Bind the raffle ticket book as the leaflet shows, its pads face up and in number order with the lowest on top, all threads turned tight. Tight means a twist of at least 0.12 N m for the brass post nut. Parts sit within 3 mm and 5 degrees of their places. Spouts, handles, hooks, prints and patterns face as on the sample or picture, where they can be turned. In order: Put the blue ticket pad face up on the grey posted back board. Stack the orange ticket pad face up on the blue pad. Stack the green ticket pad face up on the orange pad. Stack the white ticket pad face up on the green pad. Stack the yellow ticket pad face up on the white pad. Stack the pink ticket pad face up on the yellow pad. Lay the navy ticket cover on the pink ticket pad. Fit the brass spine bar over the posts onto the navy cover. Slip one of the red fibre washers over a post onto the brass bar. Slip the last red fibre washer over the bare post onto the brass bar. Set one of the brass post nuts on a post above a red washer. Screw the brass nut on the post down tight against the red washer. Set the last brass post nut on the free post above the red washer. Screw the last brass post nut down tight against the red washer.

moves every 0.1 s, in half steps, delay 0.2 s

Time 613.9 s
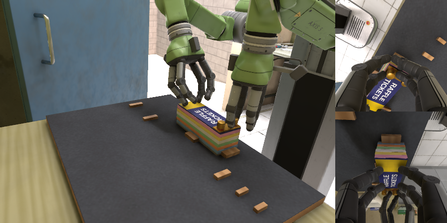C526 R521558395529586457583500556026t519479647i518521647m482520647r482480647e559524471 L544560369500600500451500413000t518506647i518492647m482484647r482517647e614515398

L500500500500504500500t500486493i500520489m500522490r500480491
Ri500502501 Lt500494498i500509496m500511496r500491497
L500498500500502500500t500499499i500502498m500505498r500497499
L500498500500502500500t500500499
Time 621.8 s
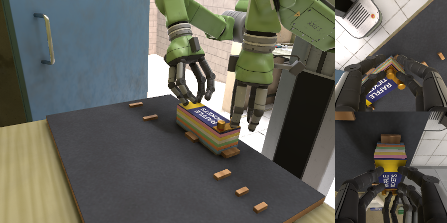C526 R522559395529586458583500556024t518480647i518520647m482520647r482480647e559524471 L545560371500600500488500401020t518518647i518482647m482483647r482518647e614517398

L495500512500414500500t500497500i500503500m500503500r500497500
L495500510500428500500t500494500i500506500m500505500r500495500e494504502
L496500507500446500500m500505500r500495500e498498501
L499500504500470500500t500494500i500506500m500502500r500495500
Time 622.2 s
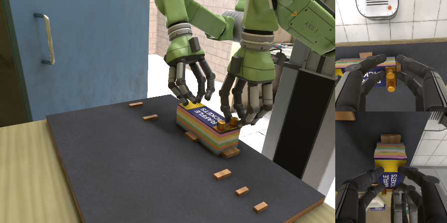C526 R522559395529586458583500556024t518480646i518520646m482520647r482480647e559524471 L544560373500600500552500415017t518517647i518483647m482483647r482517647e613520398

Lt500494500i500506500m500500499r500499500
Ri500503502 L501500502500502500500t500495500i500506500
Lt500495499i500506499
Lt500494497i500510495m500512496r500487495
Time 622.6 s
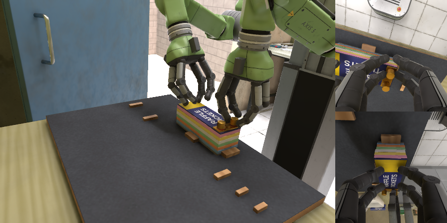C526 R522559395529586457583500556024t518480646i518520646m482520647r482480647e559524471 L544560374500600500572500431003t518509647i518490647m482484647r482514647e613520398

L501500502500502500500t500484491i500523486m500527488r500473486
Ri500503502 L501500502500504500500t500490494i500516491m500519492r500480491
Lt500498499i500505498m500508498r500491497
L502498501t500500499i500501499m500504499r500494498
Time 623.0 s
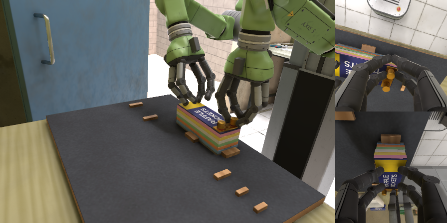C526 R522559395529586458583500556024t518480646i518520646m482520647r482480647e559524471 L544560374500600499571500429000t518505646i518494646m482486646r482513647e613520398

L502500501500502500500t500500499
L500500500500504500500
Rt500499501 L500500500m500506498
hold
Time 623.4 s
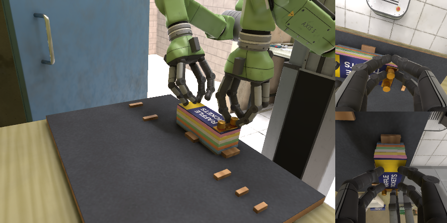C526 R522559395529586458583500556024t518480646i518520647m482520647r482480647e559524471 L544560374500600499570500428000t518507646i518494646m482486647r482513647e613520398

L502500501500502500500
hold
L500502500500502500500
Lt500498500
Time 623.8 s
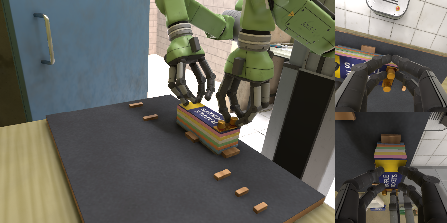C526 R522559395529586458583500556024t518480647i518520647m482520647r482480647e559524471 L544560374500600500568500427000t518507645i518494646m482486647r482513647e613520398

L502500501t500497500i500503499
hold
hold
L502500499500512500500t500498499
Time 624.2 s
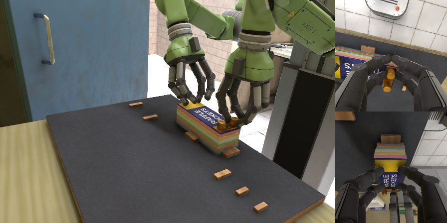C526 R522559395529586458583500556024t518480647i518520647m482520647r482480647e559524471 L544560374500600500568500426000t518507646i518494646m482486647r482513647e613520398

Rt500498500 L503500497500526500500
L505500496500540500500
L505500494500548500500
L504500493500552500500
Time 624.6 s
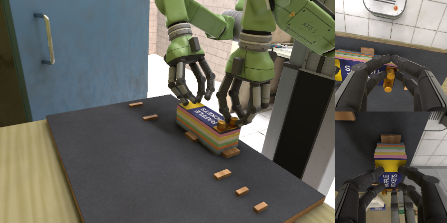C526 R522559395529586458583500556024t518480647i518520647m482520647r482480647e559524471 L544560374500600500561500420000t518506646i518493646m482486647r482513647e614520398

Rt500499500 L504500493500552500500
L502500493500552500500
L502500493500550500500
L503500495500542500500
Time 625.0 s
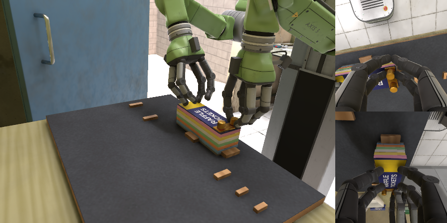C526 R522559395529586458583500556024t518479647i518520647m482520647r482480647e559524471 L545560372500600500527500404000t518506646i518493646m482485647r482514647e614518398

Rt501500500 L501500496500532500500
Rt500501500 L499500498500518500500
Ri500504501
L498500501500502500500
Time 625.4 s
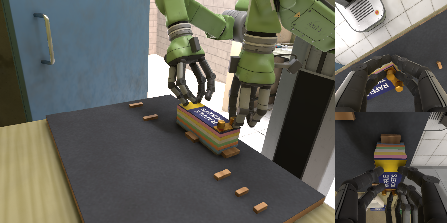C526 R522559395529586458583500556025t518479647i518520647m482520647r482480647e559524471 L545560371500600500496500400000t518506646i518493646m482483648r482516648e615516398

hold
hold
L499496502500498500500
L499494502500496500500t500501500i500500499m500507498r500493498
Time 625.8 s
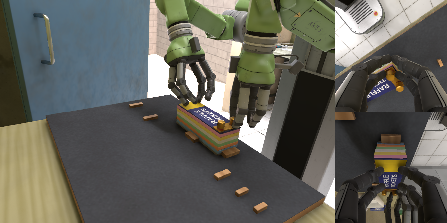C526 R522559395529586458583500556024t518480646i518520646m482520647r482480647e559524471 L545560371500600500493500400000t518506646i518493646m482483648r482516648e615516398

Ri500503502 L499494502500494500500t500507500i500494500m500503498r500498498
L499496502501488502500t500510501i500490501m500500499r500501499
L497496505501474502500m500499499
Rt501500501 L498498507500458500500r500503500
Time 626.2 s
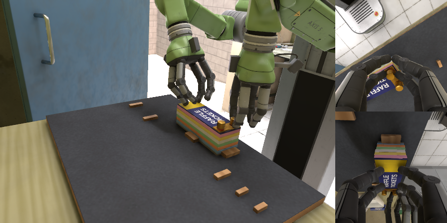C526 R522559395529586458583500556024t518480646i518521646m482520647r482480647e559524471 L545560371500600500496500400003t518510646i518491645m482484647r482515647e614516398

L499500511500438500500t500502500i500497500
L498500513500422500500r500501500
L496500514500416500500
L493500512500418500500t500496500i500503500m500502500r500497500
